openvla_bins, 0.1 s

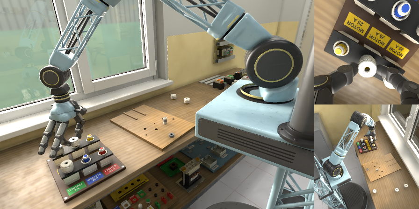R -360 143 812, 6 91 41, -38 40 -83, 32, tips 0 -27 176, 30 125 157, 0 28 178, -30 125 157. Camera 544, -5 -91 -41

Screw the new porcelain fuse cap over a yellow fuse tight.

128 128 128 130 165 144 29 128 123 129 128 128 128 128 128 128 128 128 128
